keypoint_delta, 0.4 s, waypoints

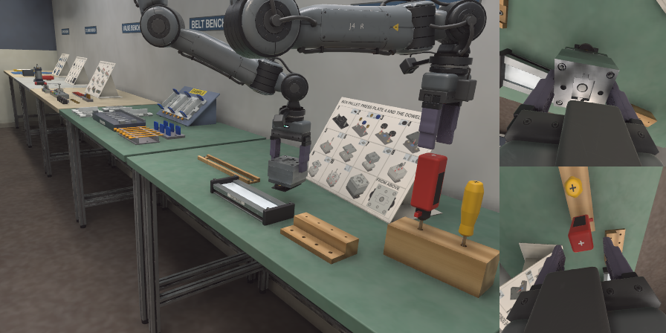R 360 150 720, 0 100 0, -76 0 -65, 64. L 118 297 1019, 0 100 0, 79 0 -62, 80. Base. Camera 408, 1 29 96, 100 -4 0

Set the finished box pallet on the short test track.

R501491500500500501500500501 L475494494507500530496499470
